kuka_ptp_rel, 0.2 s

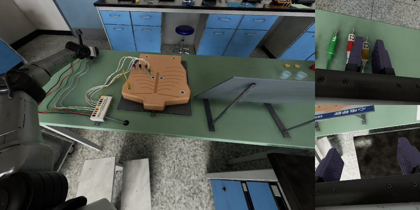R joints 127 41 -82 50 -80 108 -14, 584 -398 399, 37 21 -91, 50 -87 0, 94. L joints 93 75 -101 55 -102 25 20, 587 806 30, 76 42 -50, 49 -87 0, 20. Torso joints 92. Camera 220 39 429, 47 31 -83, 55 -84 0

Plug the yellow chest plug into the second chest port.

R: PTP_REL {A1 0.00, A2 -0.03, A3 -0.01, A4 -0.07, A5 -0.01, A6 -0.01, A7 -0.03}
L: PTP_REL {A1 -0.88, A2 -0.24, A3 -0.14, A4 -0.25, A5 -0.08, A6 -0.90, A7 0.56}
